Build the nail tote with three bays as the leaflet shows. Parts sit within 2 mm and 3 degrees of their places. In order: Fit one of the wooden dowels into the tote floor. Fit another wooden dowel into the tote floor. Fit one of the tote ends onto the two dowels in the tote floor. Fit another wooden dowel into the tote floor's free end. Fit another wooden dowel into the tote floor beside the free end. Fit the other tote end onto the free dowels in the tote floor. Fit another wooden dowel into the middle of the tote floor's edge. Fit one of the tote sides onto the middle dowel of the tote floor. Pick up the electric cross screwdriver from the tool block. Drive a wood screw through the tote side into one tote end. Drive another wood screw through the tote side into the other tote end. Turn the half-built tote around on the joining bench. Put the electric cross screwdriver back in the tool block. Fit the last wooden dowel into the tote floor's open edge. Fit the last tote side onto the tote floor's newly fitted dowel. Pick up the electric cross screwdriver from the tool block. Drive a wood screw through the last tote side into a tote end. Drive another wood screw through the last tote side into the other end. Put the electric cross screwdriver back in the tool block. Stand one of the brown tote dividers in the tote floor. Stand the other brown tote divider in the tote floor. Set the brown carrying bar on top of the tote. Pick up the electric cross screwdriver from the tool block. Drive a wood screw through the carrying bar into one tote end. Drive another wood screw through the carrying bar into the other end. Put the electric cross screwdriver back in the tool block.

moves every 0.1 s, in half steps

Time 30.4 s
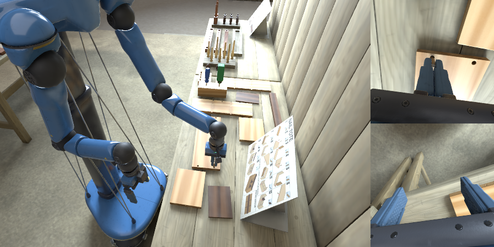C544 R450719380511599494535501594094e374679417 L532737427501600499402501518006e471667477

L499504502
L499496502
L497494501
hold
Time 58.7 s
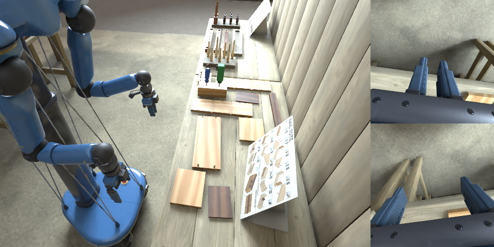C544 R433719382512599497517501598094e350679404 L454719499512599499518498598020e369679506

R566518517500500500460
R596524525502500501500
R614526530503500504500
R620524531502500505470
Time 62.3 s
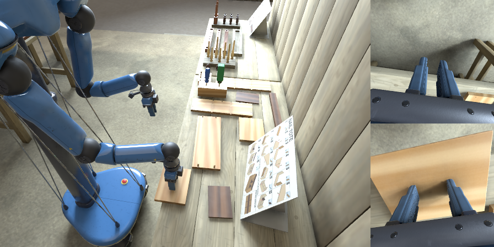C544 R483742403501600500518500598050e403676399 L454719499512599499518498598020e369679506

R493468501499500502500
R507456499487500490500
R509464496472500480500
R508468493463502468500
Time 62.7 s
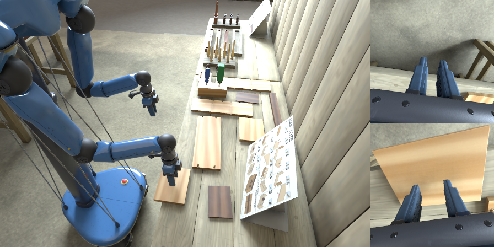C544 R484734402511598486519512597040e399678401 L454719499512599500518498598020e369679506

R508464491456502459500
R502460485454500456500
R496458479455498454500
R489458478457494455500
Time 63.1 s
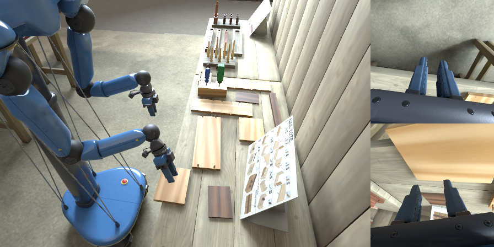C544 R484725399542579456527536589040e385681402 L454719499512599499518498598020e369679506

R482458476457490455500
R473460478456484457500
R465468480453480462500
R459480484451474468500
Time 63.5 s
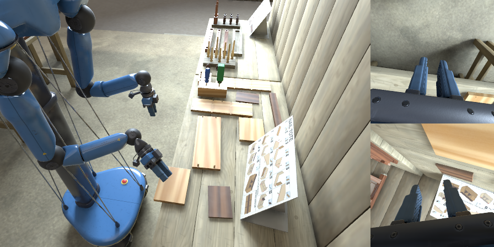C544 R477717395568544442530556577040e367682396 L454719499512599499518498598020e369679506

R454490488451468477500
R451504493449466485500
R449514497445468492500
R452524500444470498500
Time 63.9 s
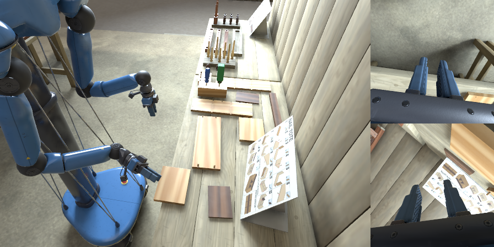C544 R467718393585515450519580556040e353679388 L454719499512599499518498598020e369679506

R457532503442472502500
R466542511441474503500
R477552521442474504500
R491570536449472505500
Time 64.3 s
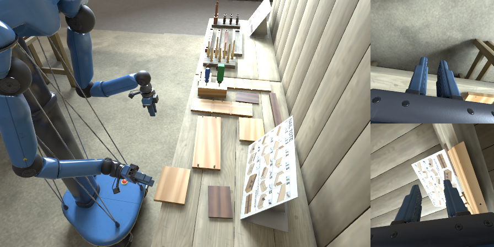C544 R460729397594499466509598520040e351678386 L454719499512599500518498598020e369679506

R504584550456472509500
R511576550469476510500
R511558541483482509500
R506532522494490506500
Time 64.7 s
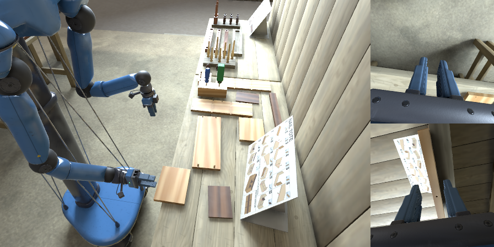C544 R462744407598499481501600500040e361681392 L454719499512599499518498598020e369679506

R501510507
hold
hold
R501500498
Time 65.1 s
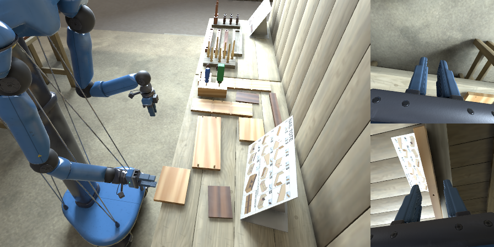C544 R462744407598500482500600501040e362681392 L454719499512599500518498598020e369679506

hold
R515500497
R537498491497500501500
R548498488
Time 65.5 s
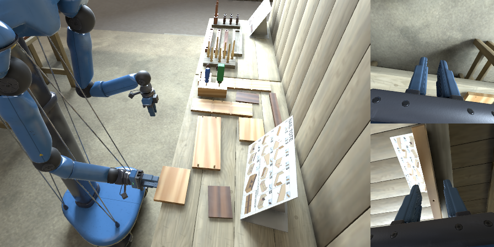C544 R467744406598500482500600499040e364681394 L454719499512599499518498598020e369679506

R543498490
R528500495
hold
hold
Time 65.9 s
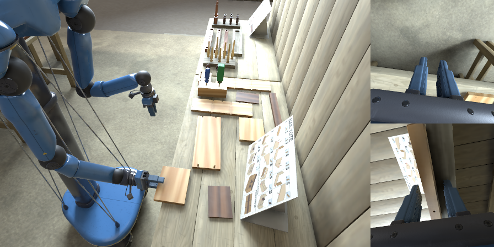C544 R472744405598500482500600499040e368682396 L454719499512599499518498598020e369679506

R498498499
hold
R500500500
R500500500500498500460
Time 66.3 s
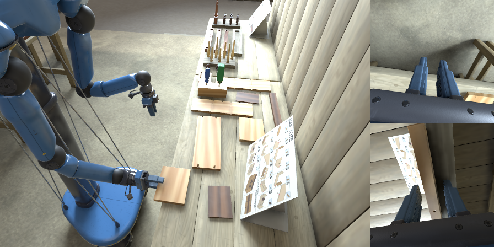C544 R472744405598500482500600499040e368682396 L454719499512599499518498598020e369679506

hold
R500500500
hold
hold
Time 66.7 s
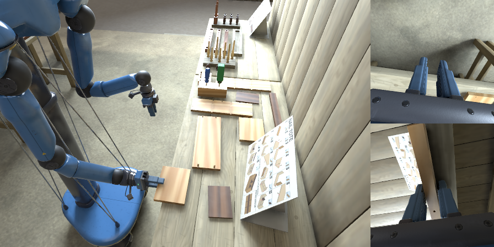C544 R472744405599500483500600499019e368682396 L454719499512599499518498598020e369679506

hold
hold
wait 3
R493474501 L500500500500500500526
R487450502 L502498497498500499500
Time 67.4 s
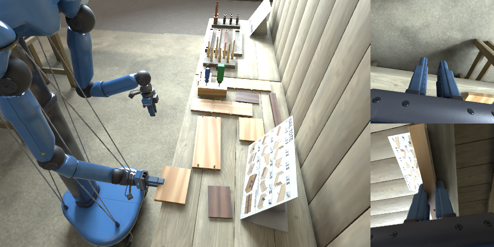C544 R472742405598501483499600500015e365681395 L454719499512599499518498598020e369679506

R487448502495502497500 L511490476493504496500
R490458501489502496500 L521478450485510494500
R493454496481504494500 L534466423476516489500
R491446492470508492500 L545456404472520489500
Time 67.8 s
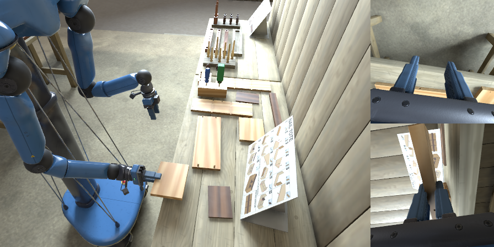C544 R469732404598497481501600491015e357680391 L458714489517598488525508597046e373680507

R492436489457512492500 L545450397472520489500
R494430485448516494500 L540448396474518490500
R496434486443520495500 L534450402475516491500
R500444488439520498500 L529454413479514493500
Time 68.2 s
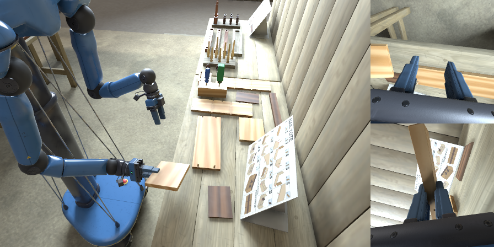C544 R468718402595485473501589455015e354680389 L467704467521592467539523589046e384682506

R508452493440522501500 L527458423482512495500
R515462494442524502500 L525462431484512496500
R519472499441524503500 L524466438487510495500
R521476503440524505500 L521466443487508495500
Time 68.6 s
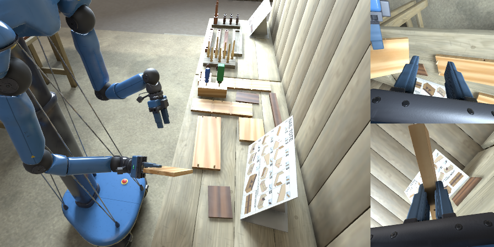C544 R471709400590473466489561421015e358680391 L473695451521587455547531582046e394682503

R525480505441524506500 L520466445487508495500
R528482507443524507500 L519468446489508496500
R530484508444526510500 L521470447490508497500
R532486509444528510500 L520470449490506497500
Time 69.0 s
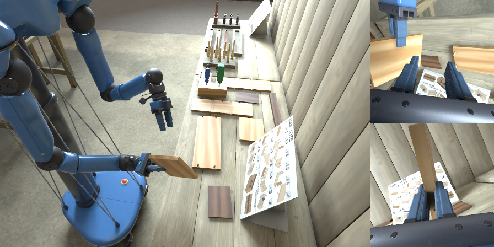C544 R477706402585463464469521407015e367682396 L477688439521582447553536577046e403681499

R532486509444528510500 L520472449490506497500
R533486507444528510500 L521474447490506497500
R531486506445528512500 L522474446489508499500
R529486505449530513500 L521474447489508499500
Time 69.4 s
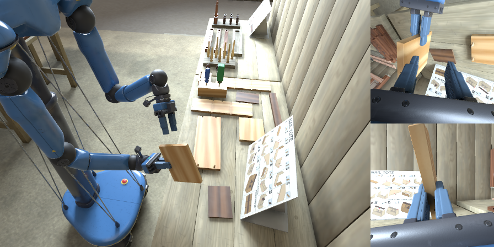C544 R484703403581454463450478416015e377682400 L482682428519578440557541571046e410679494

R521488503458526509500 L518480455492504498500
R517492503468518507500 L512484466496502500500
R508494502482510504500 L505492482497502501500
R500496500 L500496496
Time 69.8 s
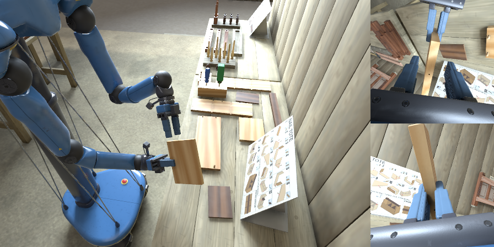C544 R488701404578450463441457432015e383681403 L485679420517575436559543568046e415677490

hold
hold
hold
L500500500
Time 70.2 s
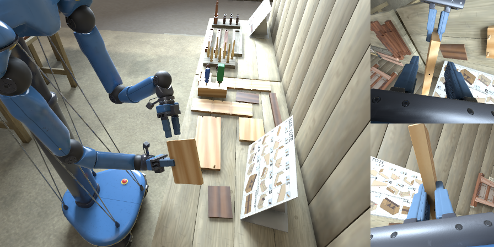C544 R487701404578450463440457432015e383681403 L485679420518575436560544568046e415677490

L503510490
L507528476
L509542464
R500498500 L512548459
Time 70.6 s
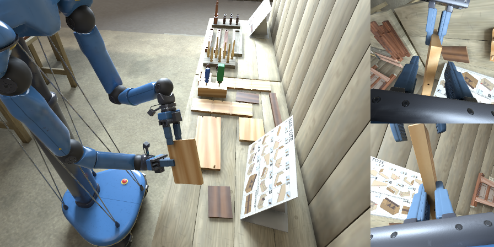C544 R487701404578450463440457432015e383681403 L487686414517575436559544568046e415677489

L512542463
L506530473
L502516488
L500504496
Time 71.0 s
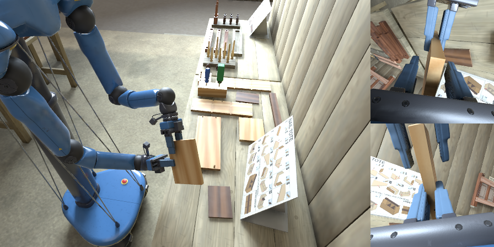C544 R487701404578450463441457432015e383681403 L488692409517575436559544568046e416677488

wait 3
L499500502500500500460
L499500502500500500460
L500500500500500500460
hold
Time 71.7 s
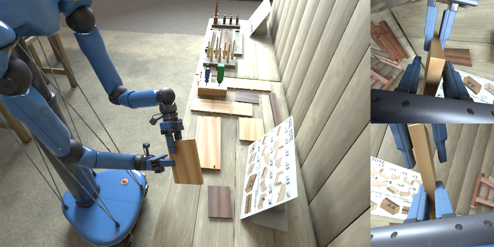C544 R487701404578450463440457432015e383681403 L488692409517575436559544568032e416677488

L498498499500500500461
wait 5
R500500500500500500526
hold
hold
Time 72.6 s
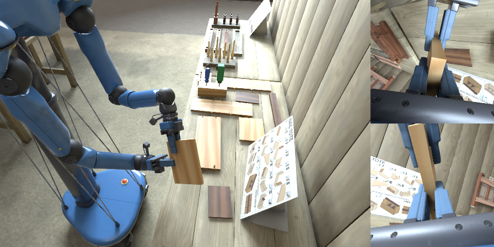C544 R487701404578450463441457432015e383681403 L488692409517575436559543568020e416677488

hold
hold
hold
hold
hold
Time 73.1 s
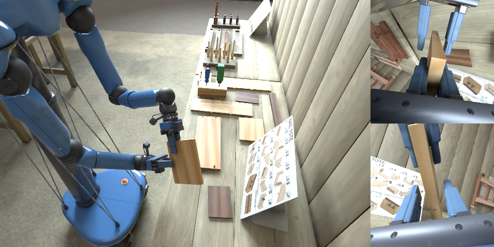C544 R488701404578450463441457432041e383681403 L488692409517575437559543568020e416677488

R474514513 L499492506
R451530523 L497488510
R446532518507500499500 L497488510
R453526506519500499500 L499488511502498501500
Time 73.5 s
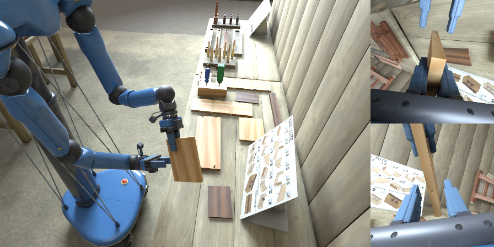C544 R478707407578451461441460431041e381681403 L488690411517575437559543568020e416677488

R454528488538500498500 L501488514505496503500
R451530472555502496500 L505486516507494504500
R450530463561508493500 L507488516506494506500
R449530455563512494500 L510490515508494507500
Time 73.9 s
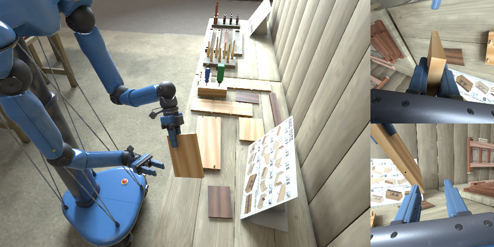C544 R468714401575469442437492423041e374682400 L489688414517580442554542573020e418676487

R452530450563516494500 L513494514508494507500
R456528448562518491500 L515494513509494505500
R458526449560522490500 L516496512509492505500
R459524451559526490500 L519496511507492504500
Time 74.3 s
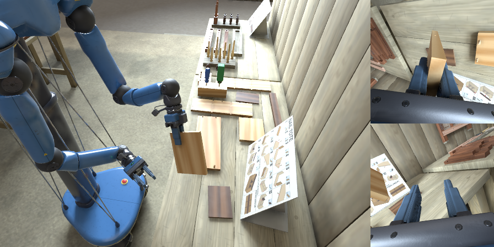C544 R458720390564496423428530438041e366681394 L493687417516584448548539578020e422674485

R460520457557530489500 L520498509507492504500
R461518460555532488500 L523500508510492503500
R463514463555532488500 L525502509510494503500
R464512466554534487500 L526504508510492503500
